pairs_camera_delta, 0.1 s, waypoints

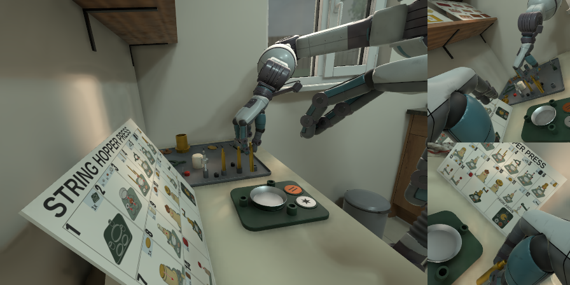R 119 19 631, 7 95 31, -88 21 -42, 1, tips 21 42 153, 24 71 155, 9 55 79. L 205 17 268, -20 77 61, 57 60 -56, 119, tips 21 14 152, 30 -130 154, 6 -130 154. Base. Camera 344, -7 -95 -30

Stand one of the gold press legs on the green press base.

R: position x=-22 y=+14 z=-62 rotation rx=-1.1 ry=-13.0 rz=-4.1 grip=-1 thumb thumb_x=+1 thumb_y=+8 thumb_z=-2 index index_x=+1 index_y=-9 index_z=-3 middle middle_x=+0 middle_y=-1 middle_z=+0 | L: position x=+0 y=-2 z=+0 rotation rx=-0.3 ry=+0.1 rz=-0.2 thumb thumb_x=+0 thumb_y=+0 thumb_z=+0 index index_x=+0 index_y=+0 index_z=+0 middle middle_x=+0 middle_y=+0 middle_z=+0 | base forward=+0 left=+0 turn_left=+0.0
